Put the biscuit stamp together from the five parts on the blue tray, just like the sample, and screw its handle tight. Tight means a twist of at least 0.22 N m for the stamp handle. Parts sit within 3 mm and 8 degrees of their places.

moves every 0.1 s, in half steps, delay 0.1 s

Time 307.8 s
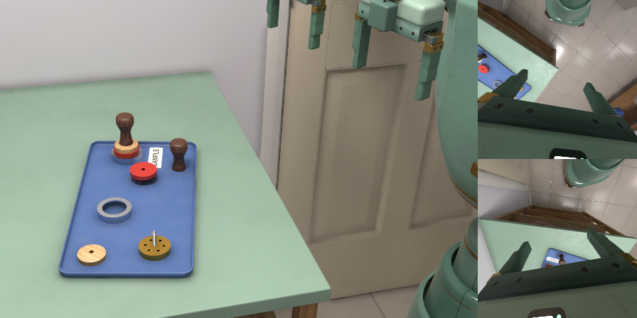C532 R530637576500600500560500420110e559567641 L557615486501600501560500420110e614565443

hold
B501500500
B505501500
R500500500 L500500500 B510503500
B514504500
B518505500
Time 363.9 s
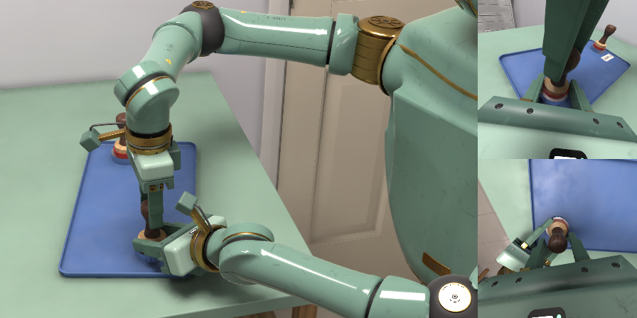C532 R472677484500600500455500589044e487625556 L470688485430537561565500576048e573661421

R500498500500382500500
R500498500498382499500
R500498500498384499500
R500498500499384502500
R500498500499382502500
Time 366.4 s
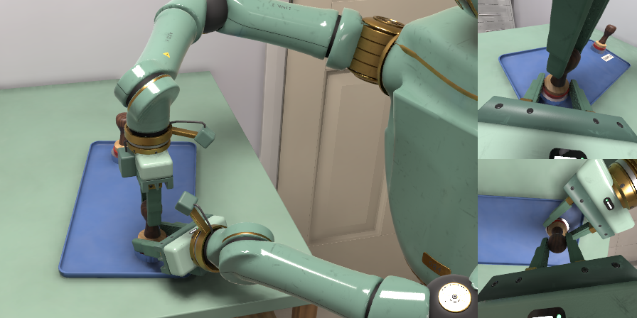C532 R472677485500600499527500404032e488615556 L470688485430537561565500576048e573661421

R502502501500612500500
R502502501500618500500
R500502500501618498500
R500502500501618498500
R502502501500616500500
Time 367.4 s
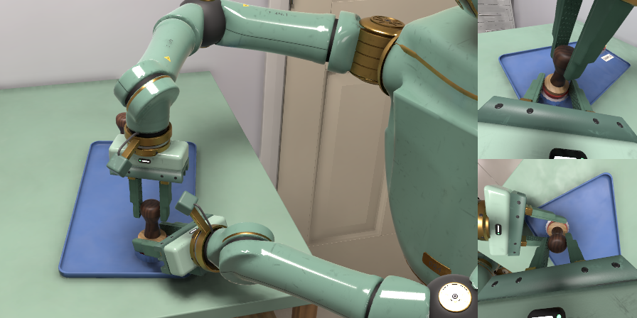C532 R472677485500600500404500527032e487622556 L470688485430537561565500576048e573661421

R500502500500618500500
R500502500501618498500
R500502500500618500500
R500504500500618500500
R500504500500618500500
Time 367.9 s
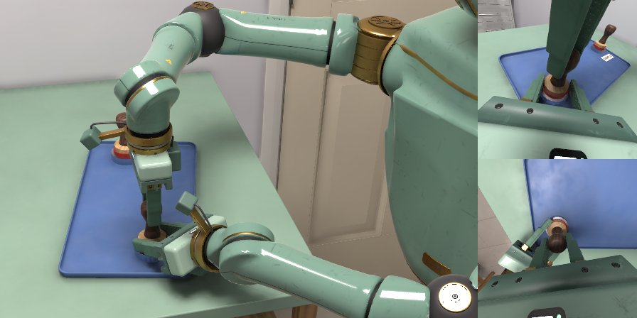C532 R472677485500600500482500598032e487626556 L470688485430537561565500576048e573661421

R500504500500616500500
R502504501500616500500
R502504501500618500500
R502504501500618500500
R502504501501616498500
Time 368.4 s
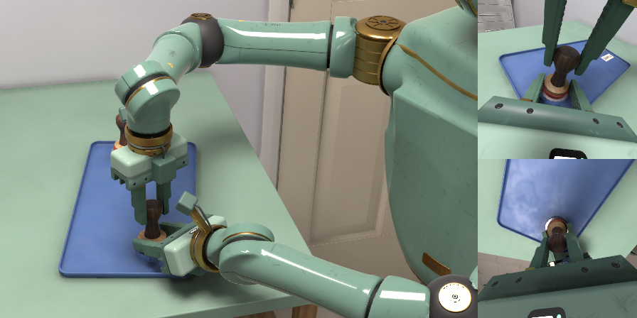C532 R472677484500600500580500560032e487631555 L470688485430537561565500576048e573661421

R502504501501604498500
R502504501500582500500
R502504501500552500512
R503502499501522498500
R503500499501492498500
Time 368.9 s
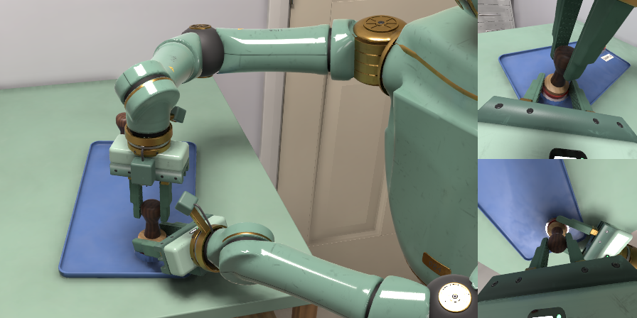C532 R472677485500600500598500480043e487636555 L470688485430537561565500576048e573661421

R500498500500462500500
R499498502499432502500
R500498500498406499500
R502498501498388499500
R500498500500384500500
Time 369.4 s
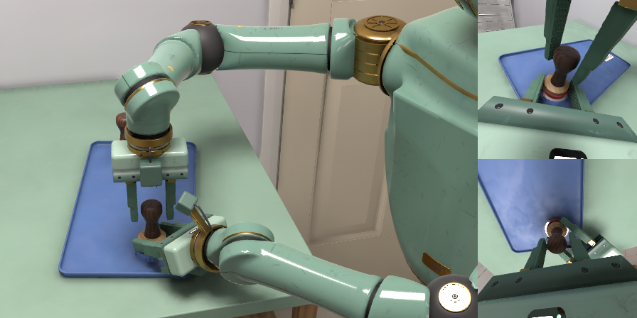C532 R472677484501600500597499525044e487633555 L470688485430537561565500576048e573661421

R500498500499382502500
R500498500498382499500
R501498503498384499500
R500498500500382500500
R500498500499382502500
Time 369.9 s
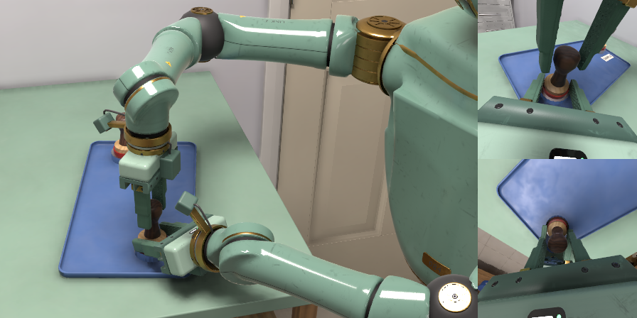C532 R472677485501600500520500598044e487628556 L470688485430537561565500576048e573661421

R500500500497382501500
R501500503498384499500
R502498501500384500500
R501498498500384500500
R500498500500382500500
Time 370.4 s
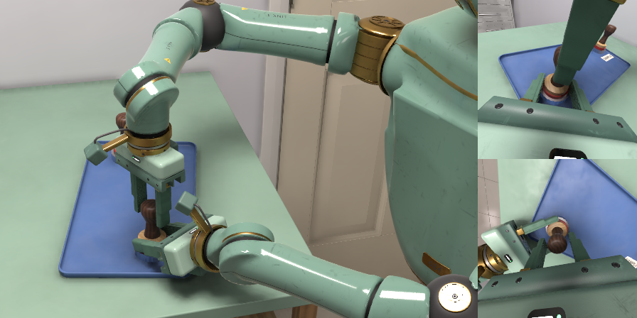C532 R472677485500600500421500562044e487623556 L470688485430537561565500576048e573661421

R499498502500382500500
R500498500498382499500
R500498500498382499500
R502500501500384500500
R502498501500384500500
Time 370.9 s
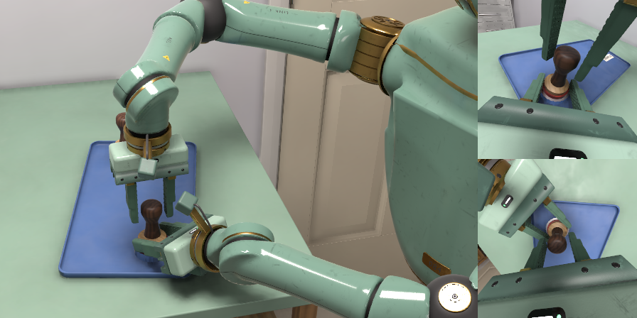C532 R472677484501600500410501456044e488619556 L470688485430537561565500576048e573661421

R500498500498384499500
R500498500498382499500
R500500500499382502500
R502500501499396502500
R502498501500420500500
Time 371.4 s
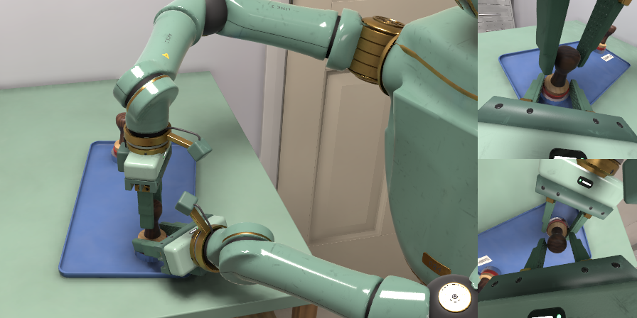C532 R472677484500600500499500400044e488616556 L470688485430537561565500576048e573661421

R500498500500448500500
R500500500500478500500
hold
hold
hold
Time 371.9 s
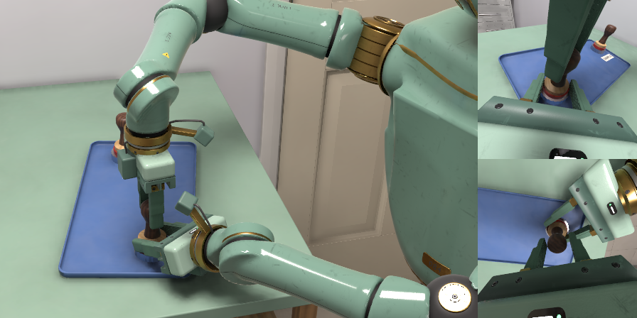C532 R472677485500600499540499408044e488615556 L470688485430537561565500576048e573661421

R502498501500500500460
R502498501500500500460
R500498500500500500464
hold
R500500500500514500500
R500500500500538500500
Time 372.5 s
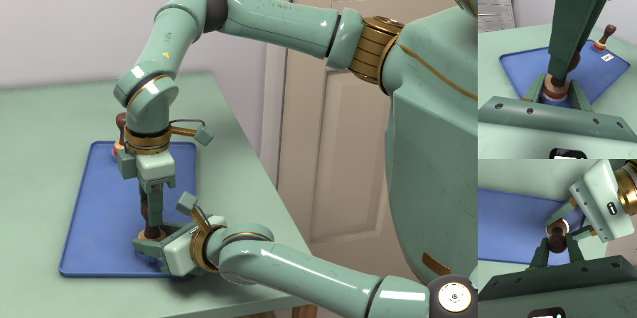C532 R472677485501600500540499408032e488614556 L470688485430537561565500576048e573661421

R500500500502568501500
R502500501502596501500
R502502501500610500500
R502502501500616500500
R502502501501618498500
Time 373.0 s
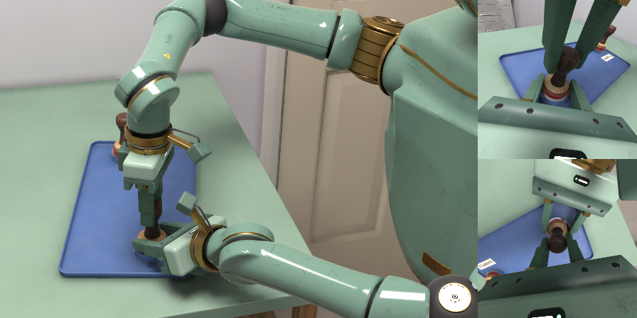C532 R472677485500600500472500404032e488616556 L470688485430537561565500576048e573661421

R503502499501618498500
R503502499501618498500
R503502499501618498500
R502502501500618500500
R502502501500618500500
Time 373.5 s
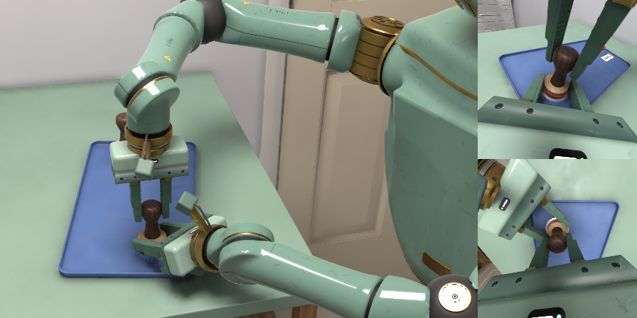C532 R472677485500600500401500483032e488620556 L470688485430537561565500576048e573661421

R502502501499618497500
R501502498499618497500
R501502498501618498500
R503502499500618500500
R503502499498618499500
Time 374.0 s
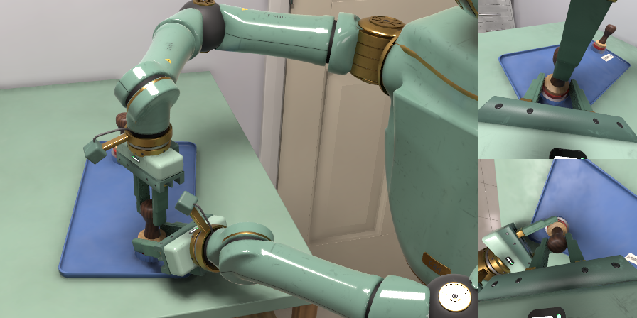C532 R472677485500600500441500581032e487624556 L470688485430537561565500576048e573661421

R501502498498618499500
R501502498500618500500
R501504498500618500500
R502504501500616500500
R502504501500618500500
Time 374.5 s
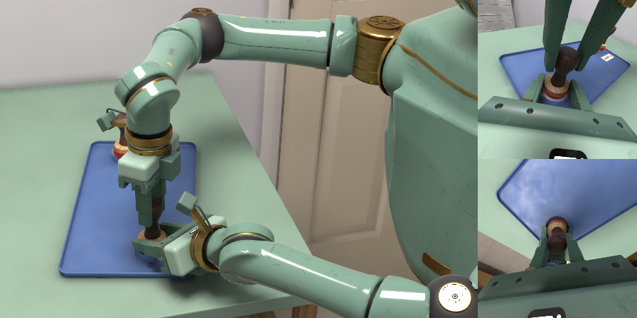C532 R472677485500600500547500588032e487629555 L470688485430537561565500576048e573661421

R502504501500618500500
R503504499500616500500
R503504499500604500500
R503504499500580500500
R503504499500550500512
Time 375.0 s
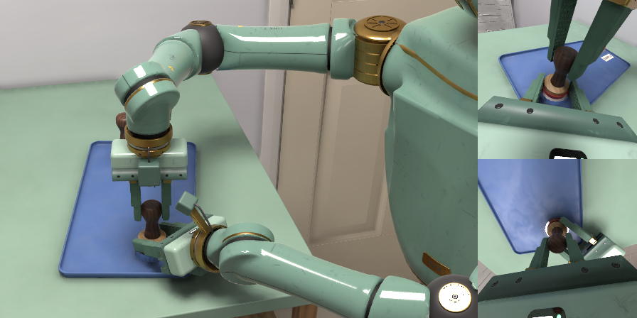C532 R472677485500600500600500501032e487634555 L470688485430537561565500576048e573661421

R502502501500522500500
R502502501500492500500
R502498501498464499500
R500498500498434499500
R500498500500404500500
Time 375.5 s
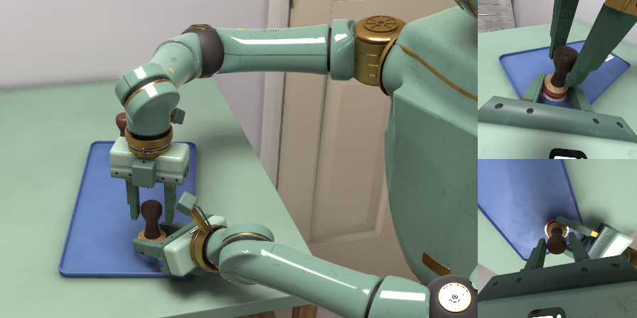C532 R472677485500600500599500490044e487635555 L470688485430537561565500576048e573661421

R500498500500386500500
R500498500500382500500
R500498500498382499500
R500498500498384499500
R499498502499384502500
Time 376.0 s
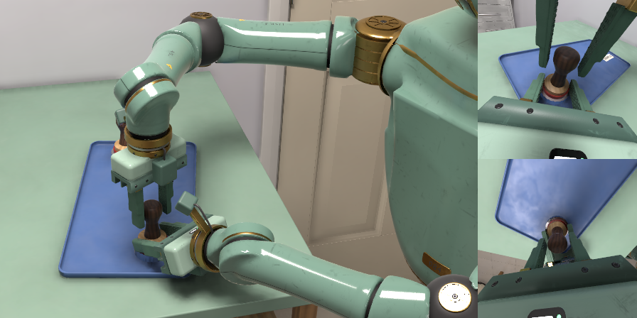C532 R472677484501600500551500586044e487629555 L470688485430537561565500576048e573661421

R501498503499384502500
R502498501498382499500
R500498500498382499500
R500498500500384500500
R500498500500384500500
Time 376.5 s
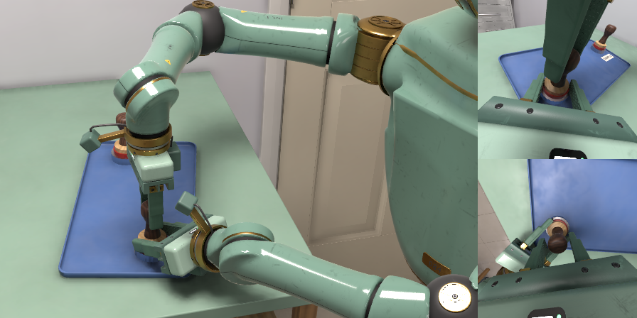C532 R472677485501600500455501589044e487625556 L470688485430537561565500576048e573661421

R500500500500382500500
R500500500498382499500
R502498501498382499500
R502498501499384502500
R500498500499384502500
